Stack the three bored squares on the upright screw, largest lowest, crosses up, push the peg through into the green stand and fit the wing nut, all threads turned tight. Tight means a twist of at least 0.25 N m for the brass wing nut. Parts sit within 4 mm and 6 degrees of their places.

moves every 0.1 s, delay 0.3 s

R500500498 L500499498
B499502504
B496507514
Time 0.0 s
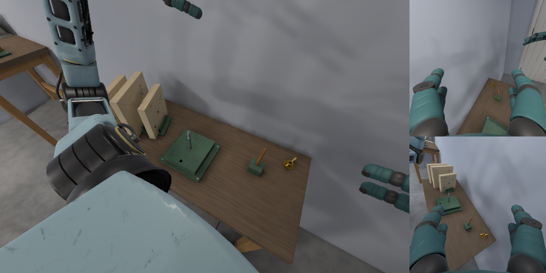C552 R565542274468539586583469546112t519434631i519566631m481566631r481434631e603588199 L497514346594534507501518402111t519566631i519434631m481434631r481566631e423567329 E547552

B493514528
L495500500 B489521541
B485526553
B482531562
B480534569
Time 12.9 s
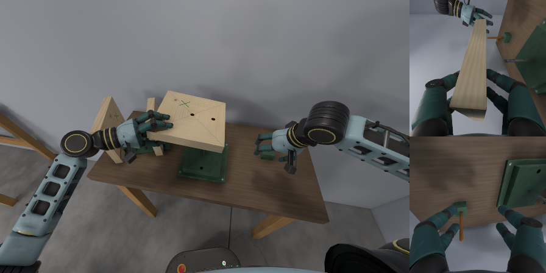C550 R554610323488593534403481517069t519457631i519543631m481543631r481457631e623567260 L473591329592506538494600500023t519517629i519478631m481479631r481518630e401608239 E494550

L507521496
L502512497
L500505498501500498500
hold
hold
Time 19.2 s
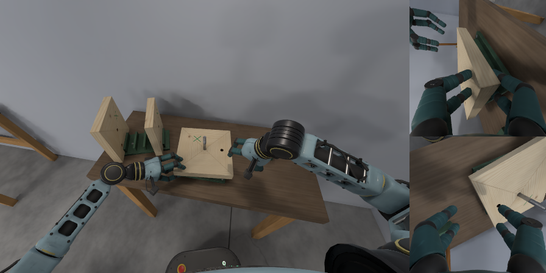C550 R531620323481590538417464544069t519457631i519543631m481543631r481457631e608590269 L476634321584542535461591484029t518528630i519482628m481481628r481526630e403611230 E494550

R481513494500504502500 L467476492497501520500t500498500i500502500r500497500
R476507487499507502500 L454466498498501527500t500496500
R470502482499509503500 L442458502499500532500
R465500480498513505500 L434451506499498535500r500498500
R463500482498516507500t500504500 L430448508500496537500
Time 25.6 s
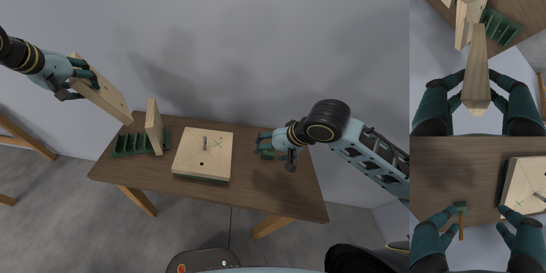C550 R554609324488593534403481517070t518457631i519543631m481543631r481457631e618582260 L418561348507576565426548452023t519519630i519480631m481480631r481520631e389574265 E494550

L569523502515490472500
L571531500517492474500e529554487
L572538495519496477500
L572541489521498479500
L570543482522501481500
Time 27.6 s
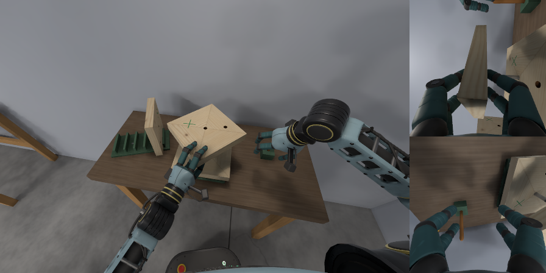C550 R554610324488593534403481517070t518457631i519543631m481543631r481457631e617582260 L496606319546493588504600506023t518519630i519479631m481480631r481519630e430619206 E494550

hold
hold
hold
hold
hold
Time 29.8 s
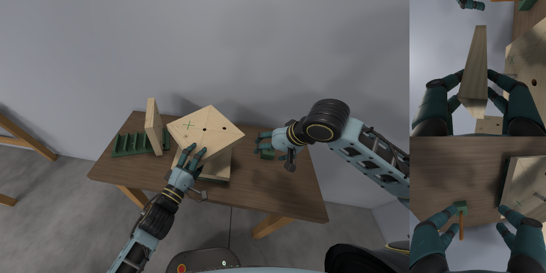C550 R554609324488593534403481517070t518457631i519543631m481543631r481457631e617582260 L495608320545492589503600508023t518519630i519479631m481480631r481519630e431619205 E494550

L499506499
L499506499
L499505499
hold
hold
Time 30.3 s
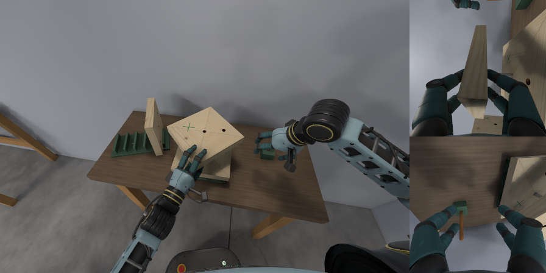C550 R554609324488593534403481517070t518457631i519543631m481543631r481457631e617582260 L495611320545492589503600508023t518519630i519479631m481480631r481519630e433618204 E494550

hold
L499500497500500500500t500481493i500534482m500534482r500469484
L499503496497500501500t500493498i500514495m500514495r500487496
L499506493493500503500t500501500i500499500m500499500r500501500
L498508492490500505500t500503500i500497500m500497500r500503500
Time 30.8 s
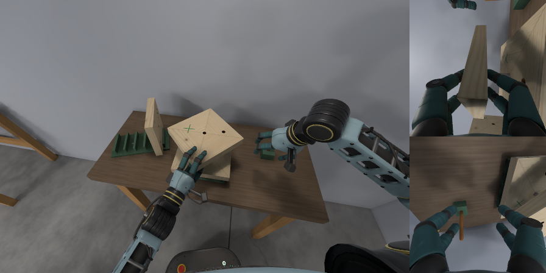C550 R554609324488593534403481517070t518457631i519543631m481543631r481457631e617582260 L495613320545492589503600508023t518519630i519479631m481480631r481519630e434618204 E494550

L498511488487500506500t500504500i500495500m500495500r500504500
L498513486484500507500t500516500i500484499m500484499r500515499
R497499500 L499515487484500508500t500521500i500484499m500484499r500519499
R495500504500501501500 L499515488484500508500t500519500i500488500m500488500r500518499
R487502512501502502500 L499514490486500507500t500510500i500495500m500494500r500512499e483499515
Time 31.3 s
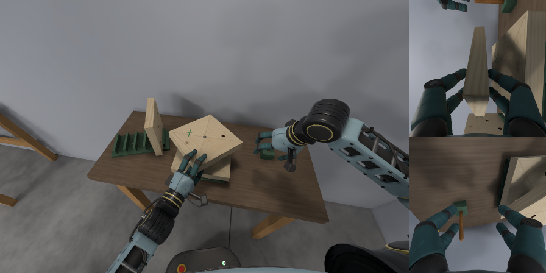C550 R554609324488593534403481517070t518457631i519543631m481543631r481457631e617583261 L495617317545509589496600492038t519527630i519472631m481473632r481527631e426618206 E494550

R478503520502503504500 L499512491487500507500t500500501e486500514
R468505530502505506500 L500510493489501506500i500503500m500503500r500500501e491501513
R461507537502506507500 L500511495490501505500t500488500i500516498m500517498r500485500e496502511
R457508541503507508500 L500509498491500504500t500481498i500528494m500529494r500475497e498502511
R456509541503507508500 L501506498493500503500t500499500i500496500m500495500r500499500e500502510
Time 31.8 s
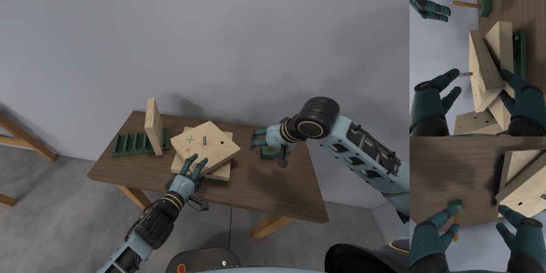C550 R550610329486593535404478520070t518457631i519543631m481543631r481457631e614586264 L495622314543529586487596475066t519543631i519461631m481462631r481541630e420617210 E494550

R461512534503506507500 L501503497493500503500t500506500
R468517524503505505500 L501502494493500504500t500510500r500511500
R477520512 L499498489491500505500t500505500r500506500
R484521502502502502500 L498495485489501506500t500501500
R488518492501501502500 L497493485485504507500t500499500i500498500r500499500
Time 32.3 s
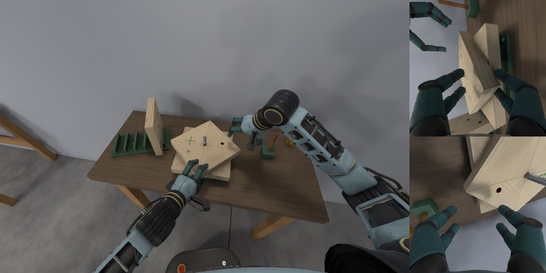C550 R532615346480590538410468528070t518457631i519543631m481543631r481457631e596596278 L495626312541542581481591462058t519539631i519465631m481464631r481540631e420618214 E494550

R490513484500502502500 L496493487481508509500
R490507475499504502500 L495492493478514511500
R490503469499506503500 L493490499476520512500
R488500464498509504500 L487486506477527514500r500499500
R485499462498511505500 L479480513481531516500
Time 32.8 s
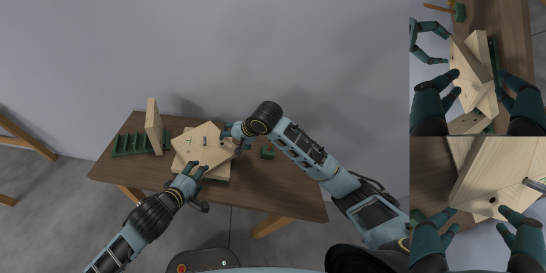C550 R527622344479589540411465530070t518457631i519543631m481543631r481457631e594599277 L494625307540560570471580448062t519539631i519461631m481461631r481540631e419619219 E494550

R482499463497512505500t501502500 L466473523489531519500
R479499465497513505500 L454467533499527522500
R475499468497513505500t501503500 L444465540510520525500
R472499470497513505500 L438464544518512528500
R469499474497514505500t500504500 L436465544524506532500
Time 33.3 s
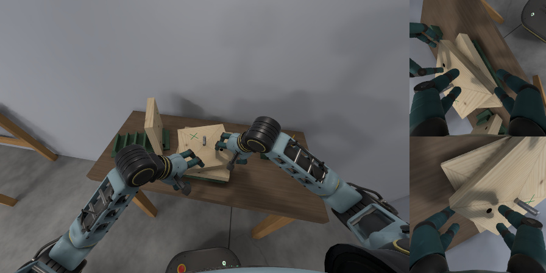C550 R522622330479589541418461542071t518455631i519543631m481543631r481457631e594603272 L486619311543583536435555448062t519539631i519461631m481461631r481539631e417616245 E494550

R467499477497515506500 L437467543526502535500
R466499482497518507500 L444473541526503537500
R466500486497521508500 L454481540524505537500
R467500491496525510500 L468490533518507532500
R468500495496527511500t500504500 L481497526512507524500
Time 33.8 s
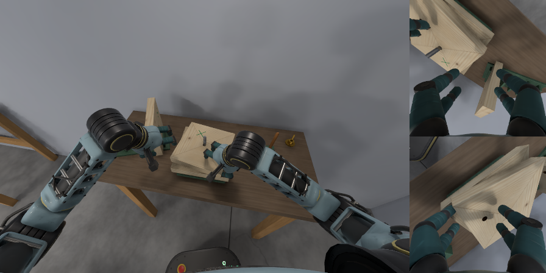C550 R510622319481589541433458561070t519456631i519543631m481543631r481457631e582610272 L459604331508582556408528472062t519539631i519461631m481461631r481539631e403600261 E494550

R469500498496527512500 L491500515507505514500
R471501501496526511500 L497501507
R475501503496522510500
R480501503497518508500
R487501503499512506500
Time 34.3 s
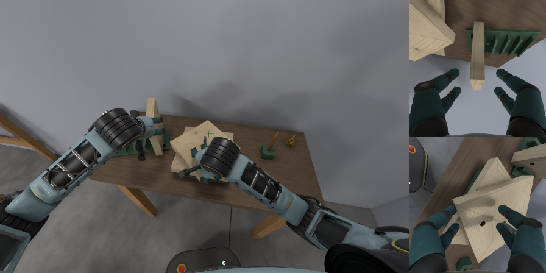C550 R498623317483589542462455581069t518457631i519543631m481543631r481457631e568615271 L450602341489571569402501483062t519539631i519461631m481461631r481539631e399594263 E494550

R492500501500508504500
R496500501500504502500
Rt501501500
hold
hold
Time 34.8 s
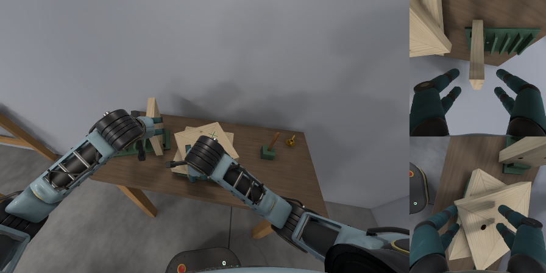C550 R491623318484589543485455588068t518458631i519543631m481543631r481457631e559616269 L450602342488571570401500483062t519539631i519461631m481461631r481539631e399594263 E494550

hold
hold
Rt499500500
L502500499
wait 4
R502498498 L501501501t500495500i500505500m500505500r500495500
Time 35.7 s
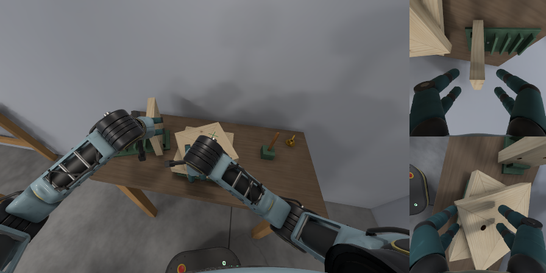C550 R491623319484589542485455588069t518458631i519543631m481543631r481457631e558616269 L450602342488571570401501483062t519539631i519461631m481461631r481539631e399594263 E494550

R502496496t500499500 L500504504
R503494493500498501500 L499508508500500501500t500495500i500505500m500505500r500495500
R504493491499495502500 L498512512t500495500i500505500m500505500r500495500
R506492489498490505500 L498514514t500495500i500505500m500505500r500495500
R508492489497484507500 L498515514t500495500i500505500m500505500r500495500
R512493490496477510500 L499512512t500495500i500505500m500505500r500495500
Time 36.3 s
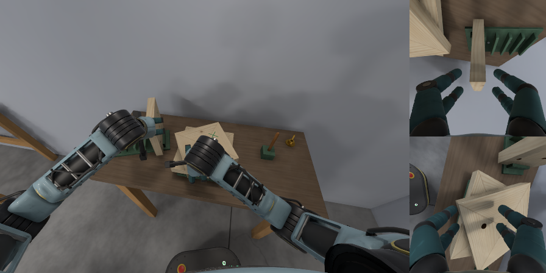C550 R491622317483589542484455588070t518457631i519543631m481543631r481457631e559616269 L450605344488571570401500483050t519533631i519466631m481466631r481534631e400594263 E494550

R516494493495472512500 L500509508500500500500t500495500i500505500m500505500r500495500
R523493496496468511500 Lt500495500i500505500m500505500r500495500
R530491501497466510500 L500502501t500495500i500505500m500505500r500495500
R539487506501467507500 L500500500t500495500i500505500m500505500r500495500
R546484512505469503500e543483507 Lt500495500i500505500m500505500r500495500
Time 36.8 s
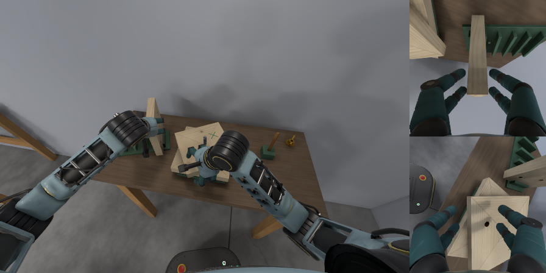C550 R495619313462588530466457583070t518457631i519543631m481543631r481457631e566617266 L449609349488571570401500483037t519526631i519472631m481473631r481528631e401595264 E494550

R552482518509473498500e547476511 Lt500495500i500505500m500505500r500495500
R555482522513477494500e546473511 Lt500501500i500502500m500502500r500495500
R557482526517481490500e541473509 Lt500499499m500502499r500499499
R557483528519485486500 L500499499t500489496i500517494m500518494r500484494
R557483529520488483500 L500495499t500478491i500532485m500532485r500470486
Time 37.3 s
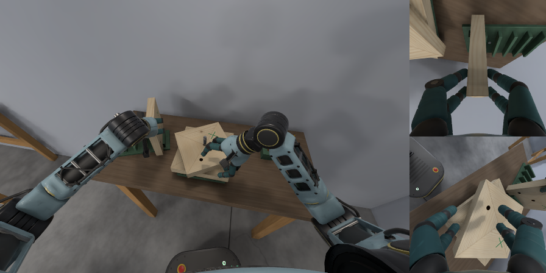C550 R511614317448585514436451559070t518457631i519543631m481543631r481457631e583613266 L449610349488571570401500483027t519521631i519478631m481478632r481522631e401595264 E494550

R556484529520489480500 L500489499t500473487i500539477m500539477r500461478
R556485528518490478500 L500479499
R557486527517492476500 L500470498
R557488528514493475500 L498461499501501497500r500463478
R557491528512494474500 L496454499502502493500
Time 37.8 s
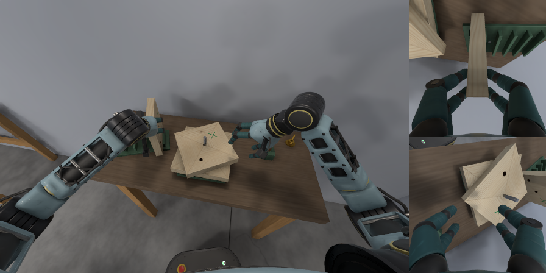C550 R537607331465589529414457528070t518457631i519543631m481543631r481457631e602599268 L449607349488571569401500483023t519519630i519480631m481480631r481519631e401594264 E494550

R554496529508495475500 L493451499503503486500
R550501529505497476500 L490451500503504479500e492496495
R542507527503498480500 L491457500503506472500e491502489
R533511523501500485500 L494463500502507467500
R521515515501500490500 L500473499501508465500
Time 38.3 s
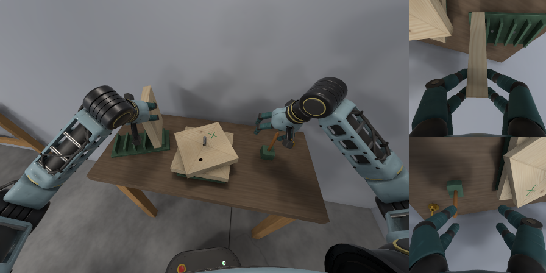C550 R561604343493591541402486515070t518457631i519543631m481543631r481457631e610588269 L447590349499571570402513486023t519519630i519480631m481480631r481519631e399590266 E494550

R512518508 L506481498499508464500
R505518503 L511490497497509464500
R502516500 L516496497495510464500
R500512499 L519502496494512465500
R500508499 L521507495493513465500
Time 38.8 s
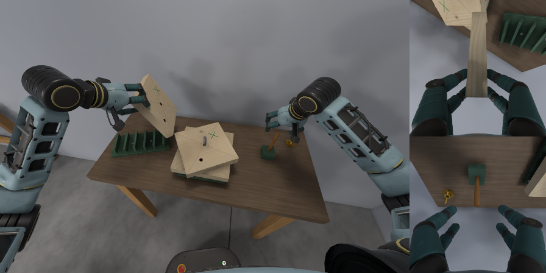C550 R570609350505591542401500514070t518457631i519543631m481543631r481457631e611586270 L448580349536564568416553494023t519519630i519480631m481480631r481519630e398593262 E494550

L523512494493515466500
L525516493492517467500
L527520491493519468500
L528524489494521469500t500476489m500539476
L529529488496522470500
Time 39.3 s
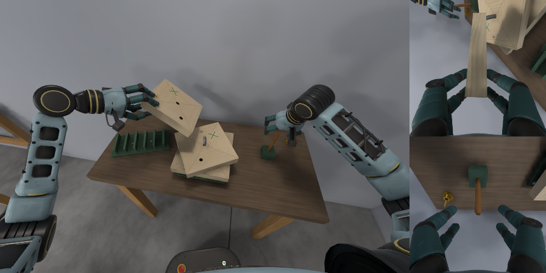C550 R570613350506590542401500514070t518457631i519543631m481543631r481457631e611587269 L458582348574543551450587499023t519519630i519480631m481480631r481519630e404602258 E494550

L529533487497523471500
L526535487499521474500
L522536488499518478500
L516533490500513485500
L510529493500508490500
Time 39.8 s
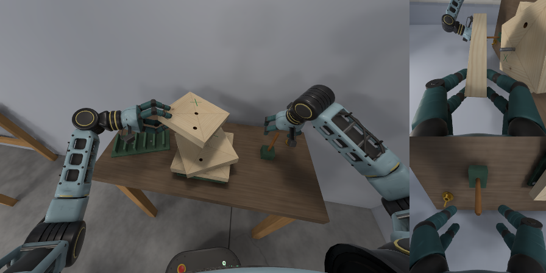C550 R570613350506590542401500514070t518457631i519543631m481543631r481457631e611587269 L471594343598506519493600500023t519519630i519479631m481480631r481519630e419611258 E494550

L505522495
L501515497
L500508498
Lt500476490i500539477r500464479
hold
